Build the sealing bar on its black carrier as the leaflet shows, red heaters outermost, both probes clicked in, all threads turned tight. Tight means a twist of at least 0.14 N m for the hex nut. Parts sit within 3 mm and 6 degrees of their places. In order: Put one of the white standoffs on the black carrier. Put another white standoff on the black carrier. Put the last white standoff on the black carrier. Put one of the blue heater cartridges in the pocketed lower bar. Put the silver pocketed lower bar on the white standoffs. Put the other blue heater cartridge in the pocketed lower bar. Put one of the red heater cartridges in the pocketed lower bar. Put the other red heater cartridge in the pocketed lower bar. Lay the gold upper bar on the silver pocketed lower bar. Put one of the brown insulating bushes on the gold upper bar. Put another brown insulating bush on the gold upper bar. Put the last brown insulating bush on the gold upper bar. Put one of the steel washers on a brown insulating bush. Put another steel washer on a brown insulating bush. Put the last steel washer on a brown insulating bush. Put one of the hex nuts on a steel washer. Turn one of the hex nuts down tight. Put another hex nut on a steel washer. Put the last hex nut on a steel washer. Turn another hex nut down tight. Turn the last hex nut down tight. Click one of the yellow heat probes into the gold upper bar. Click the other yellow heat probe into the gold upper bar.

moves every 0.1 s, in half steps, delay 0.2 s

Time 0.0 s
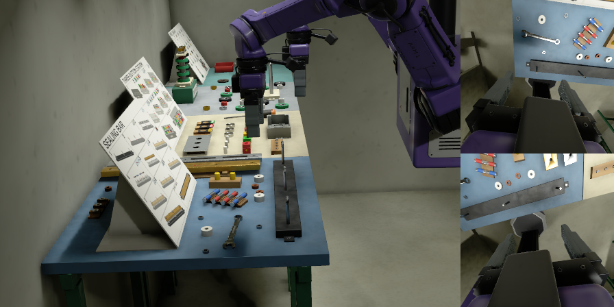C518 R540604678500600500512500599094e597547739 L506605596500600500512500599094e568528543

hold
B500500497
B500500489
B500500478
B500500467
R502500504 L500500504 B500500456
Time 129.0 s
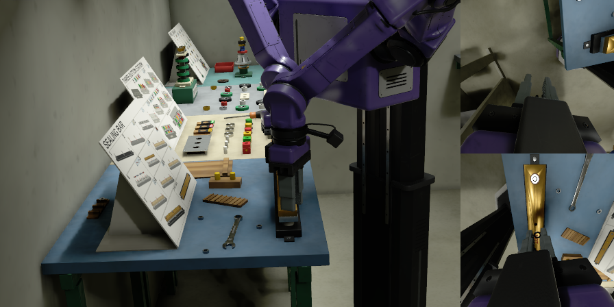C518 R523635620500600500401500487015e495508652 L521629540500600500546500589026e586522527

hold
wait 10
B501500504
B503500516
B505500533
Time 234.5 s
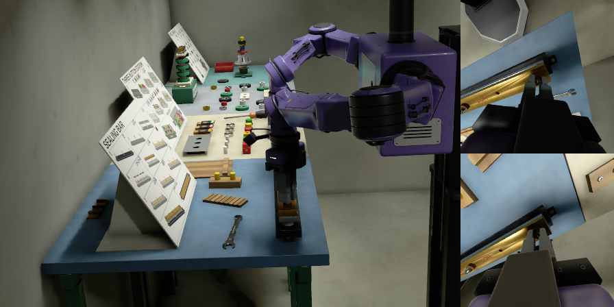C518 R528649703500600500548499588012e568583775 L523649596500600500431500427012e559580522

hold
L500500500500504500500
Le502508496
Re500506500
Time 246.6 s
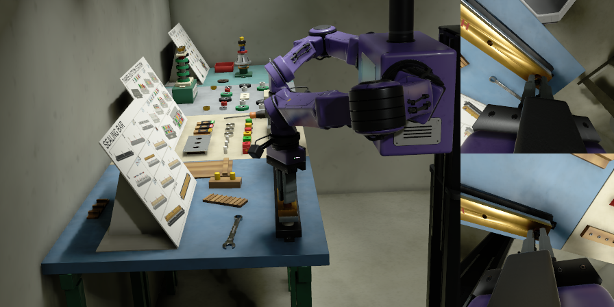C518 R527649703500600500455500589012e569585776 L523649596500600500546500411012e559577522

L500502502
hold
hold
R500500500500502500510 L500502502500502500510
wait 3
R500500500
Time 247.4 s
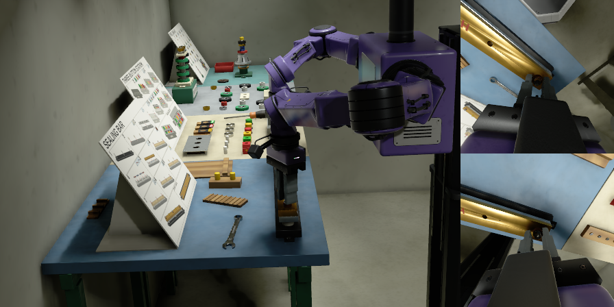C518 R527649703500600500455500590022e569585776 L523649596500600500545500411022e558577522

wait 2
R500488500 L500488500
R498476498500500500508 L500476502500500500508
R490468494500502500500 L498464508
R482468490500508500500 L496462514500504500500
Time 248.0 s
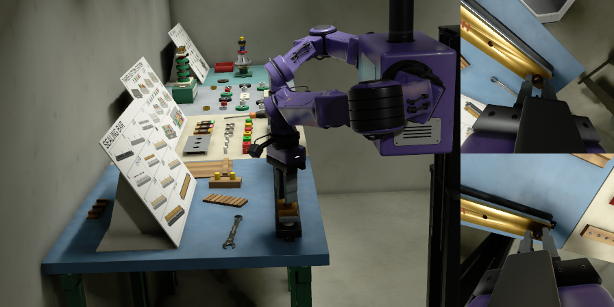C518 R527648703500600500456500590022e569585776 L522648596500600500545500411022e558577522

R470478487500518500500 L493468520500512500500
R459490481500526500500 L489474526500520500500
R449504473500534500500 L483480540500528500500
R439512468500538500500e439496464 L479480553500536500500
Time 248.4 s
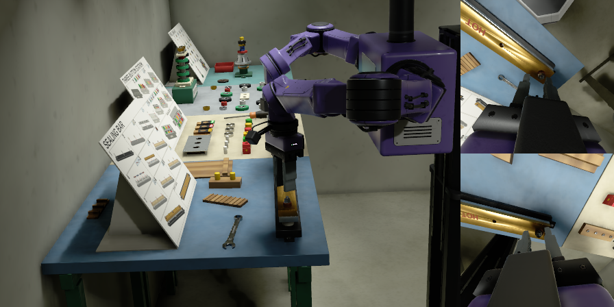C518 R523643701500600500463500593030e566582774 L522642599500600500541500409030e557573524

R433516466500540500500e439498462 L478482563500540500500
R431518466500542502500e441500458 L476482565500540500500
R431516466500542502500 L478484561502538500500
R431516466500542502500 L481486552502534500500
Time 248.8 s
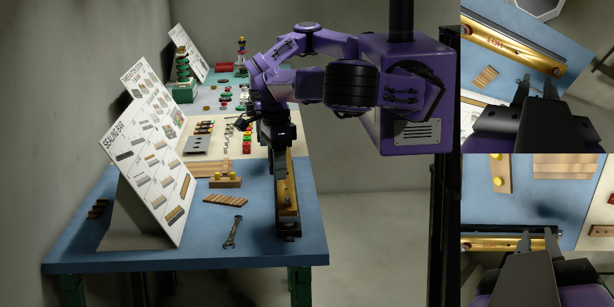C518 R512645695501600501487500599030e555581768 L518638609500600499518499402030e548569531

R431516464498542502500 L487488538502524500500
R431516464498542502500e453504451 L491492524500516500500
R431516464500542502500e455506449 L494496512e490506506
R433516464500540502500
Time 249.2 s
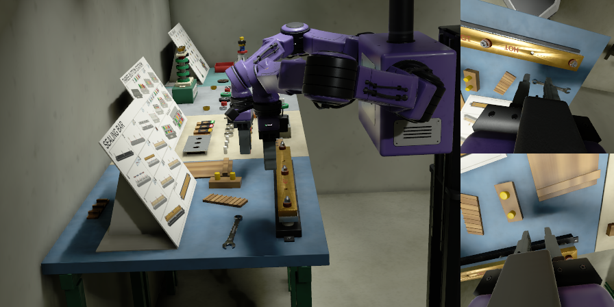C518 R497649687501600500519499598030e542580756 L514635619500600499497499400030e540566541

R435516466500540502500
R439516468498540502500
R451516477498534502500
R466516485500524502500
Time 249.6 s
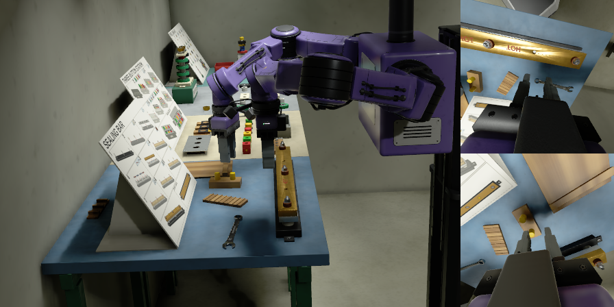C518 R486651681501600501541499591030e536580748 L514635619500600499496499400030e539567541

R478518491500514502500e487516480
R486520492
R492516494
hold
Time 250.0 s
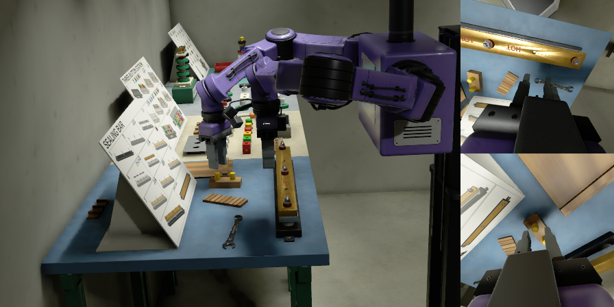C518 R479655678500600501554499584030e531582741 L514635619500600499496499400030e539567541

hold
hold
hold
hold
R500506500
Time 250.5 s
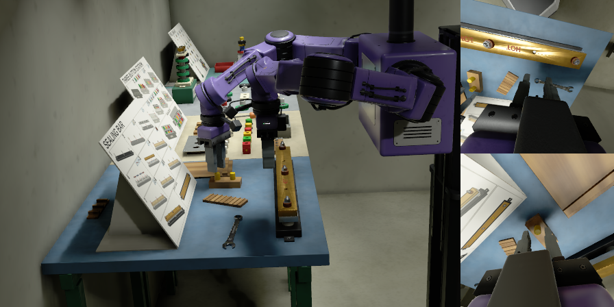C518 R479656678500600500554500584030e531583740 L514635619500600500496500400030e539567541

R500512500
R500524500500498498500
R500528500
R502528500
R502520500
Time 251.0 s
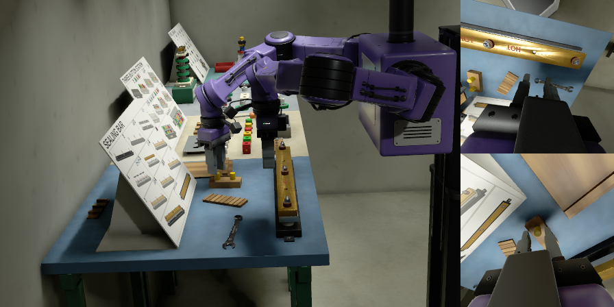C518 R479659678500600500554500584030e531584740 L514635619500600500496500400030e539567541

hold
R500504500
hold
hold
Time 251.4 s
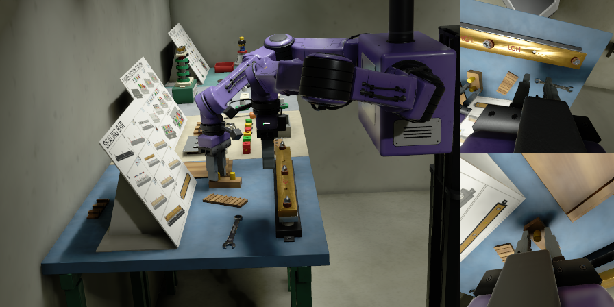C518 R479663678501600500554499584030e531585739 L514635619500600499496500400030e539567541

hold
R500500500500500500479
hold
hold
hold
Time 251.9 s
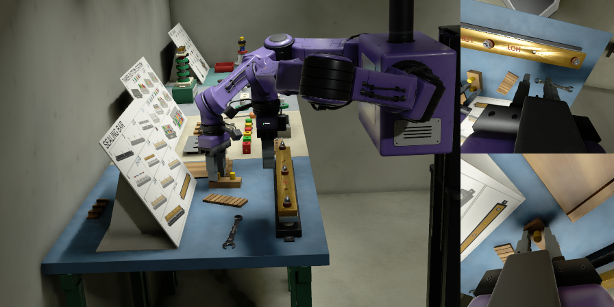C518 R479663678501600500554499584018e531585739 L514635619500600500496500400030e539567541

hold
R502500500500500500495
hold
hold
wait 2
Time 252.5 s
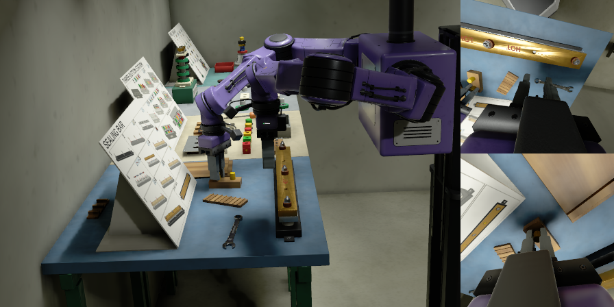C518 R479663678501600500554499584014e531585739 L514635619500600500496500400030e539567541

hold
R500486500
R500470500e502490504
R504444500e506478510
R514426500e510464514
R540426493500496500500e517458522
R570440488500492500500e521462527
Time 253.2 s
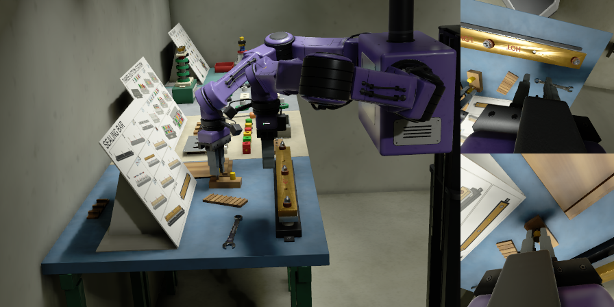C518 R479658678500600500554500584014e531583740 L514635619500600500496500400030e539567541

R598458483500490498500e525468533
R612466481500490498500e527472535 L500500502
R618472481500490498500e525476529 L496504510
R620472481500490498500e523474521 L491508522
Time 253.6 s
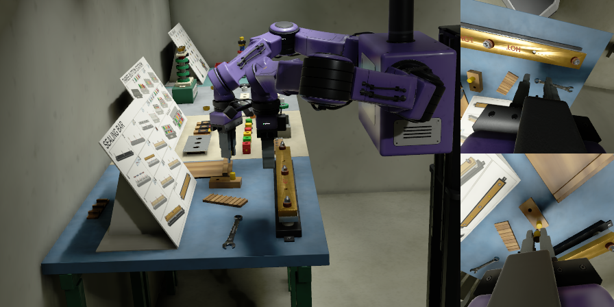C518 R490646676499600500550500586014e535576746 L514635619500600500496500400030e539567541

R620474481502490498500e518472514 L481514544
R620474481502490498500e516470510 L474520565
R612476483500490498500e514472506 L466526583
R600478485500490498500e510476502 L462530595502500502500
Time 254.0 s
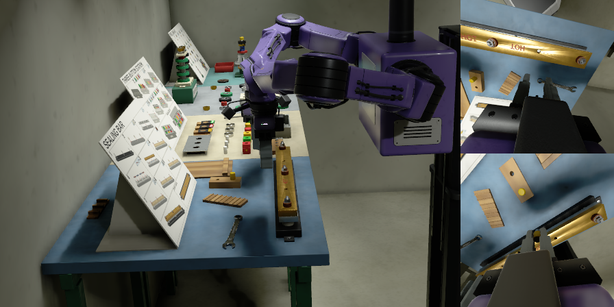C518 R513640672499600500544500590014e540571751 L512636623500600499496499400030e536567545

R576482488 L459532601
R550488491500496498500 L457532601
R526494495 L457532601
L459532601e475534603
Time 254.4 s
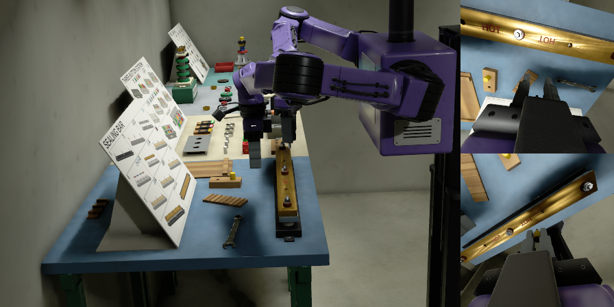C518 R533635669499600500539500592014e542565751 L504643643500600499496499400030e525570567

L459532603e483540602
L459532601e491542604
L462534591
L468534579
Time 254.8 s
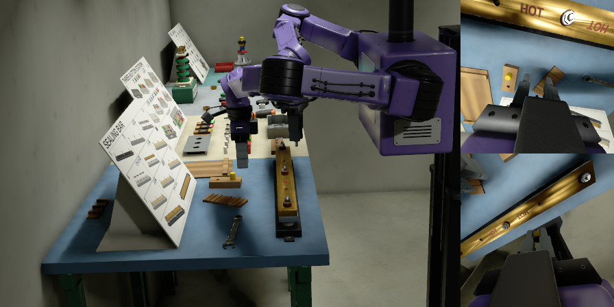C518 R535635669500600500538500592014e542565751 L497648660501600499496499400030e521575582

L479530553
L489524528
L494516510
hold
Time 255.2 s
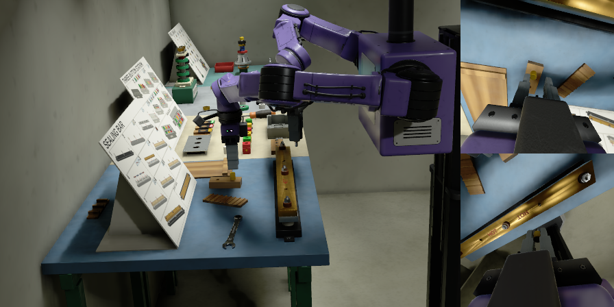C518 R535635669500600500538500592014e542565751 L490655676500600499496499400030e522582600

hold
hold
L500512500
L500524500500502500500
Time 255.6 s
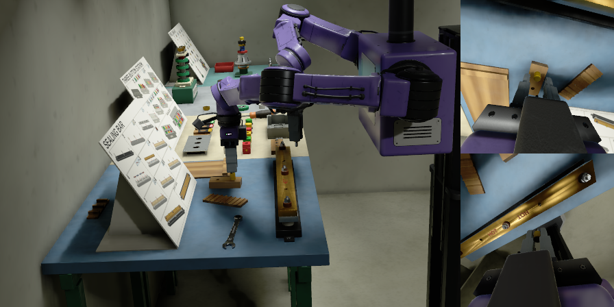C518 R535635669500600500538500592014e542565751 L490657676500600500496500400030e522583601

L500532500
L500530500
L500520498
hold
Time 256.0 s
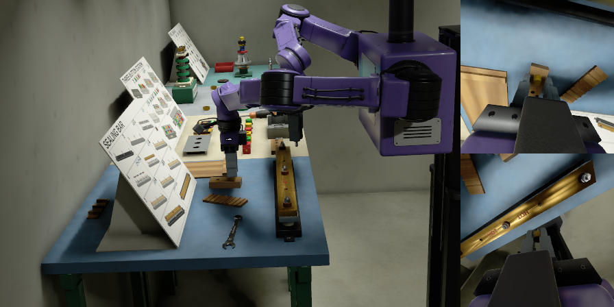C518 R535635669500600500538500592014e542565751 L490662676500600500495500400030e522586602

hold
hold
L500500500500500500479
hold
hold
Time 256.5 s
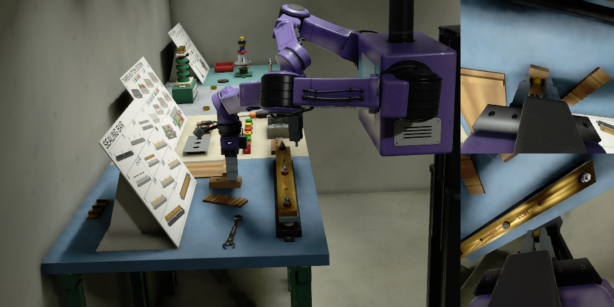C518 R535635669500600500538500592014e542565751 L490663676500600500495500400030e522586602

hold
hold
L500500500500500500495
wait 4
L500488500e500498494
L500474500e500492492
L502448498e500474488
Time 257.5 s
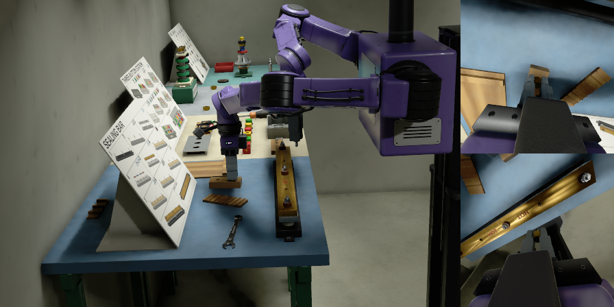C518 R535635669500600500538500592014e542565751 L490662676500600500495500400014e522586601

L506432492e500462482
L513430472500498500500e497456458
L525444445500494500500
L538460421500492498500
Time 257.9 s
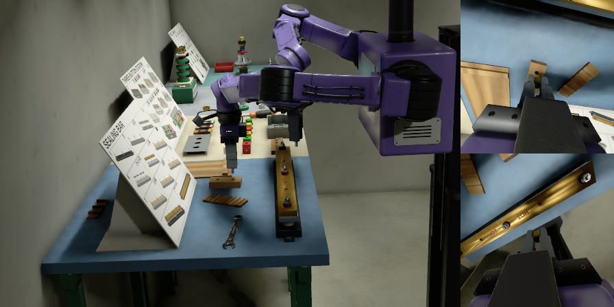C518 R535635669500600500538500592014e542565751 L491651674499600500495500400014e521580597

L548472405500492498500
L553480399498492498500e511466394
R500500500 L557482398498492498500e517474396
R494502506 L561482400498492496500
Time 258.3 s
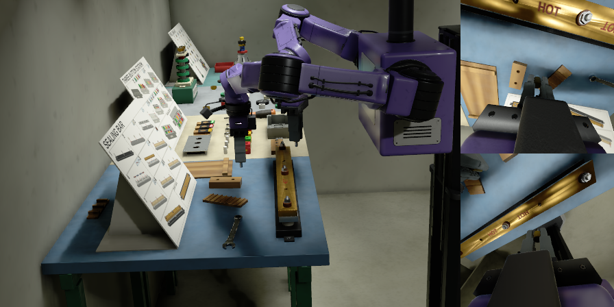C518 R535635669500600500538500592014e542565751 L499645658498600501500501400014e522571578

R484506514 L566482402498492496500
R471510527 L568482404498490498500
R461514535 L568482406498490498500e546484407
R463512533 L566484414498490498500
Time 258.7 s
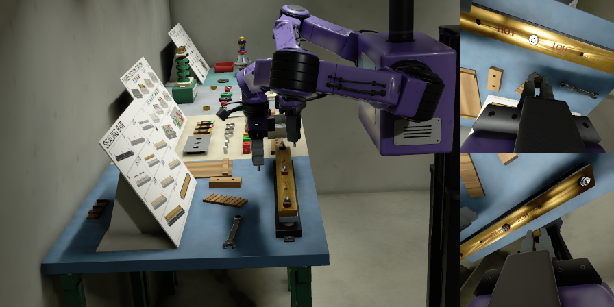C518 R532636671500600500538500592014e543566753 L511641639499600501506501400014e529566559

R473508525 L558486424498492498500
R486504512 L545490445498494498500
L529494463
L516498484
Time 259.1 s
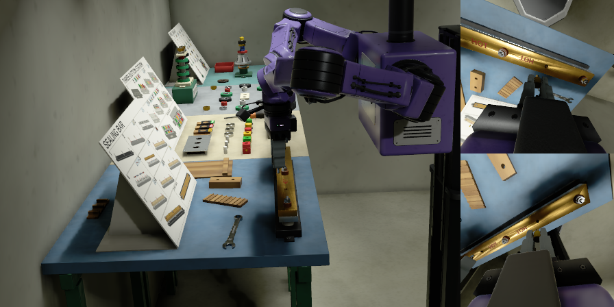C518 R527638676500600500538500592014e545569757 L522638625499600501512501401014e538565544

hold
hold
hold
R500500500
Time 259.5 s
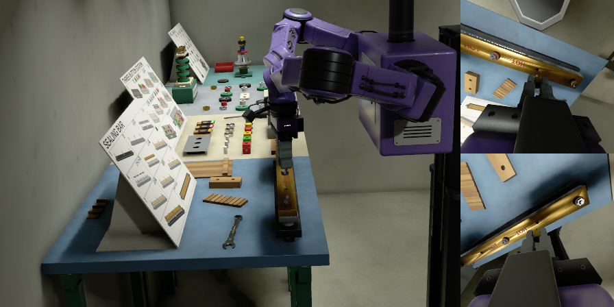C518 R527638676500600500538500592014e545569757 L524638623500600500512500401014e539564542

R500504500 L500506498
R498514500e496518504 L500516498
R498528500498500500500e496524506 L498530498
R498542500e494526504 L498542498
R500544502e494522500 L498544500
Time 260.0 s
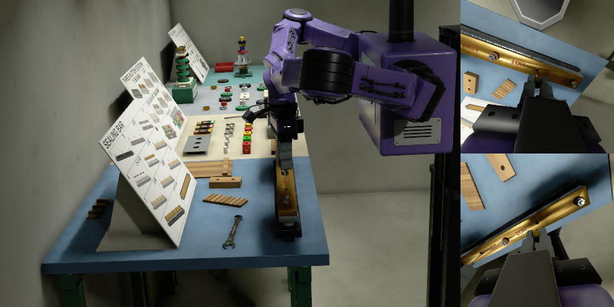C518 R526639676500600500538500592014e545570757 L524639623500600500512500401014e539565542

R500532500500500502500 L500532500
R500522500 L502522500
R502514500 L502516498
R502510500 L500512500
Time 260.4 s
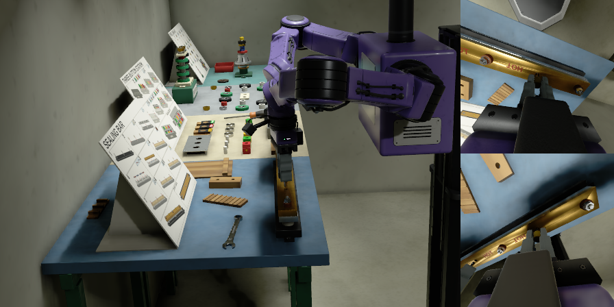C518 R526647676500600500538500592014e544574757 L523647623500600500512500401014e537569543

R500506500
hold
hold
hold
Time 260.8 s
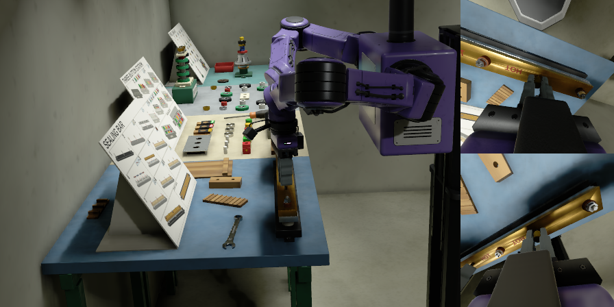C518 R526649676499600500538501592014e544575757 L524649623500600500512500401014e536569543

R500506500 L500506498
R500512500 L500512498
R500516500 L500516498
R500518500 L500518498
R500516500 L500518498
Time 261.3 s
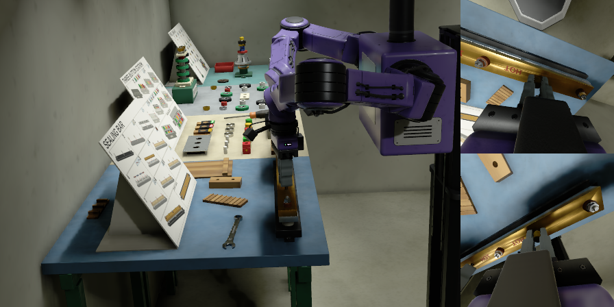C518 R526650676499600500538501592014e543575757 L524650623500600500512500401014e536570543

R500518500 L500518498
L500518498
hold
hold
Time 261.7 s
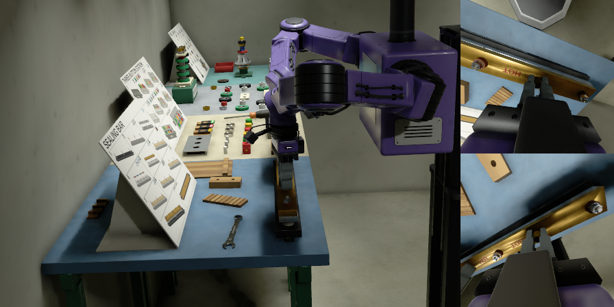C518 R526652676499600500538501592014e543576756 L524651623499600500512500401014e536571543

R500506500 L500506498
R500502500 L500504498
R500498500 L500500498e500506498
R500496500 L500496498
hold
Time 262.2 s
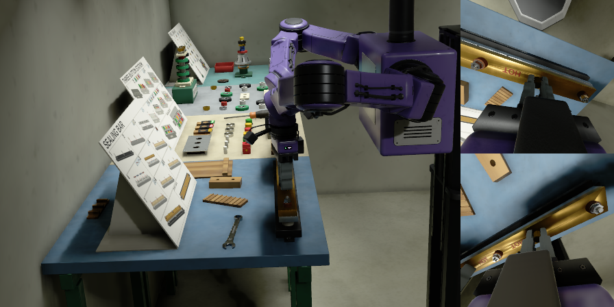C518 R526652676499600500538501592014e543576756 L524651623500600500512500401014e536571543

hold
R500500500 L500500498
R500504500 L500506498
hold
R500506500500500500512 L500506498500500500512
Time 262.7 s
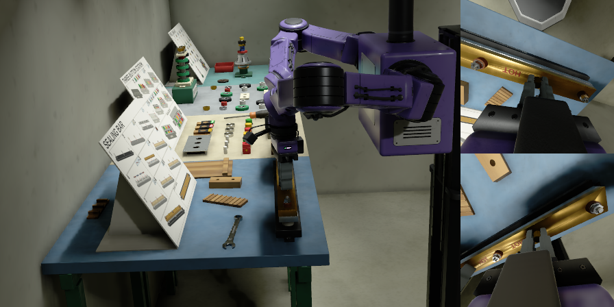C518 R526651676500600499538501592014e543576756 L524651623500600500512500401014e536571543

hold
hold
hold
hold
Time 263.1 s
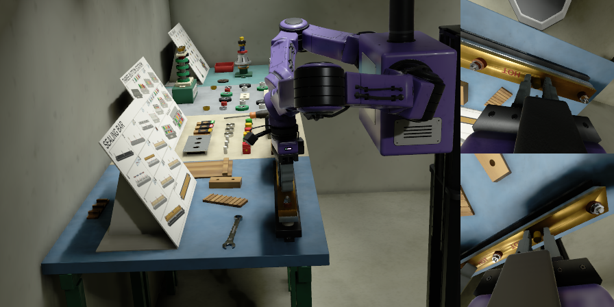C518 R526652676499600499538501592026e543576756 L524652622500600500512501401026e536572543

hold
hold
hold
R500490500e502502502 L500490500
